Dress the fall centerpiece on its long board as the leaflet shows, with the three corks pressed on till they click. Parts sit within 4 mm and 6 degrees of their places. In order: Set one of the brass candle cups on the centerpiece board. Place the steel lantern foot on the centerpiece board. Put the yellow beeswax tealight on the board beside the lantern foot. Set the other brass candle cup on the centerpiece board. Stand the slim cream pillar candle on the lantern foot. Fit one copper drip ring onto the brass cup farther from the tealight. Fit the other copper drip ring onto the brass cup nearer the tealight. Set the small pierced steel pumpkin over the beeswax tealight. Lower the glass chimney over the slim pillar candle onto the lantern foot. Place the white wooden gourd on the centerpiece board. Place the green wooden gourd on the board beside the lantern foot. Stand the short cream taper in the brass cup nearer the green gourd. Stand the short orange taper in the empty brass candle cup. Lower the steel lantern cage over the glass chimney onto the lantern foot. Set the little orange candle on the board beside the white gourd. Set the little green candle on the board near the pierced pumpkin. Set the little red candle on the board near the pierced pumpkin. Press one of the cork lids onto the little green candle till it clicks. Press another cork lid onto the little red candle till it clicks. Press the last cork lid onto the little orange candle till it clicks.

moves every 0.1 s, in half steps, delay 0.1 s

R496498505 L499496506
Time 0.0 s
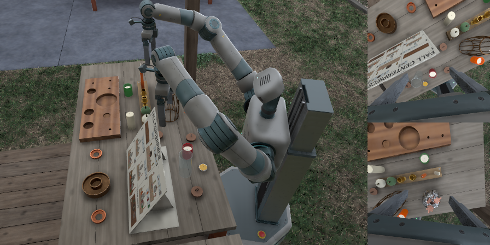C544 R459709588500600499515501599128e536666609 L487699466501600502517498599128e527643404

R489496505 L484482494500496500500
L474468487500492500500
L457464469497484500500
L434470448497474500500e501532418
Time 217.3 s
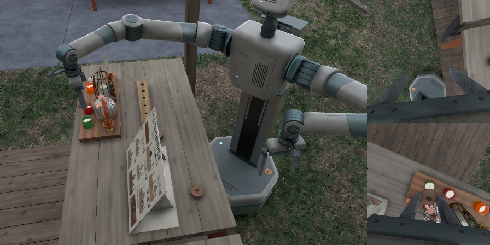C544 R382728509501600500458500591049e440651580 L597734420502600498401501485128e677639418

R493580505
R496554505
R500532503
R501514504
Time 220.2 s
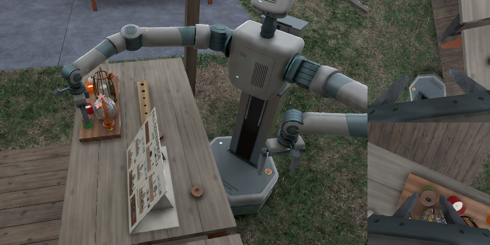C544 R381749509500600500457500590067e439663578 L597734420502600499401502485128e677639417

R500468507
R501444504e511498426
R503410500e514476429
R512384496500498500500
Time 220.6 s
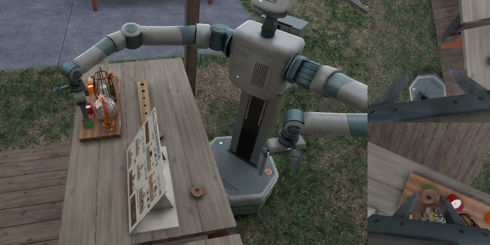C544 R381744509500600500457500590067e439661579 L597734420502600498401501485128e677639418

R528372485500494500500
R548378474500490500500
R564388462500486500500
R577400453500484500500
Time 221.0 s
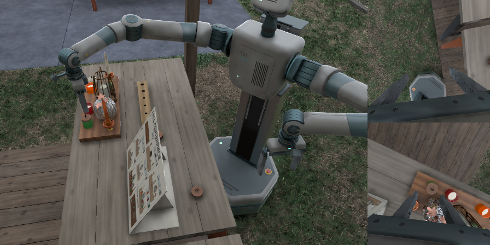C544 R386725506499600500454500589067e440650581 L597734420502600498401501485128e677639417

R587412446500484497500
R593422442500482497500e521470402
R598430438500480497500e522476396
R602438436500480500500e523480393
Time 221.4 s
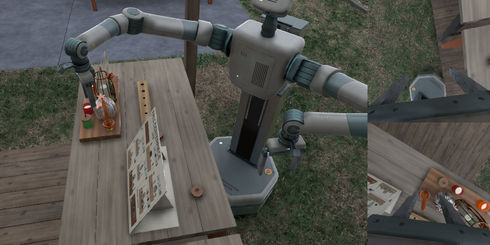C544 R400710496499600500446500584067e442642580 L597734420502600498401502485128e677639417

R603444435500480500500e523486383
R607450432499480498500e526488377
R607456432500478497500e531490373
R608460431500478497503
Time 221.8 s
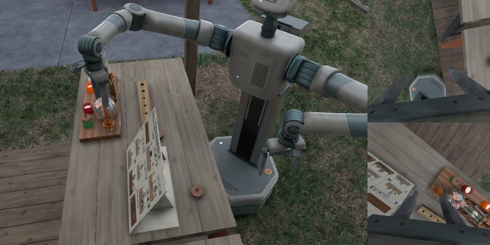C544 R418700484499600500436499577067e444635575 L597734420502600498401502485128e677639418

R610466430500478497500
R611472429499478498500
R610476430499478498500
R610478427499478498500e552504348
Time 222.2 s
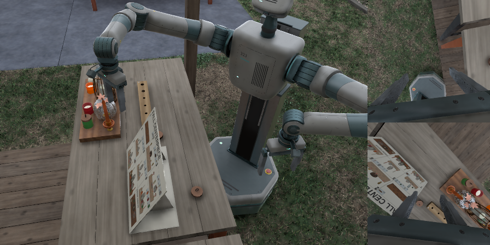C544 R437695471500600500427499568070e448630566 L597734420502600498401502485128e677639417

R611482429499478498500
R610484427500478500500
R611488429500478500500
R611492429499478498500
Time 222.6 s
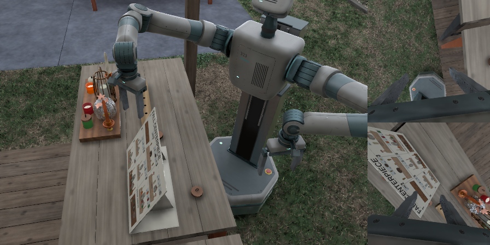C544 R456692458499600500418499558070e453627554 L597734420502600498401502485128e677639417

R611494429499478498500e581526338
R610496427499478498500e590530336
R610498427499478498500e597534336
R613504428499478498500
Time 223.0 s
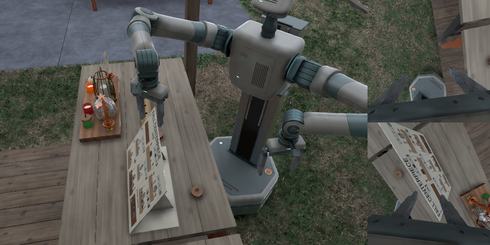C544 R475692445499600500411499546070e461624540 L597734420502600498401502485128e677639417

R610520430499480498500
R607540437502478499500
R602562443502478499500
R596580449500478500500
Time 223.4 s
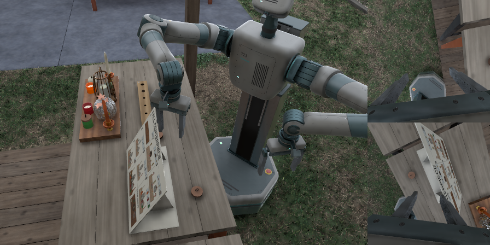C544 R494695432500600501406500535070e471625525 L597734420502600498401502485128e677639417

R588596458500480500500
R583608469500482500500e599610377
R575618479502482499500
R571626487502482499500
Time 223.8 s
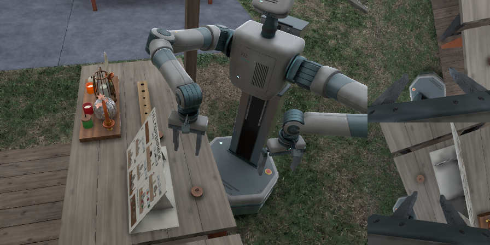C544 R509710422500600501403499525070e479633513 L597734420502600498401502485128e677639417

R565632496502482499500
R561634503502482499500
R555632513502484499500
R553624519502484499500
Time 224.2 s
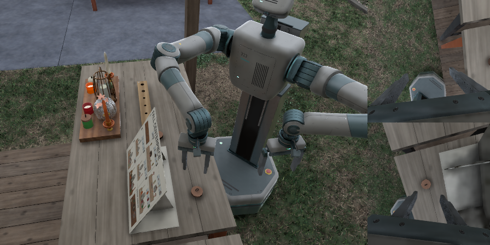C544 R516731417500600501402500520070e483645505 L597734420502600498401501485128e677639417

R547606525
R545586529503486498500
R542560532
R540538533
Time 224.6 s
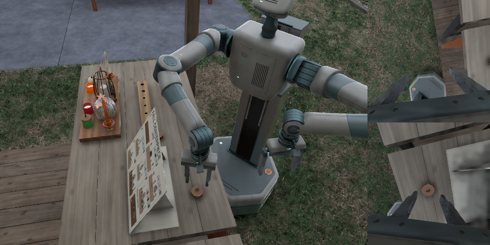C544 R519749415500600501402500519070e485656502 L597734420502600498401502485128e677639417

R541522534
hold
hold
hold
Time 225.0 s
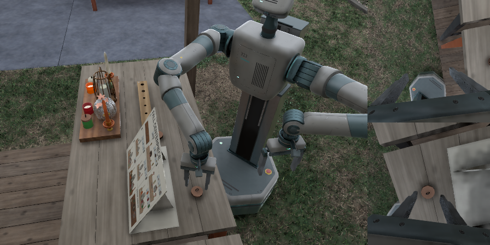C544 R518753415500600500402500519070e485659501 L597734420502600498401501485128e677639417

R551536538
R556562539506482498500
R558572540
R555558540
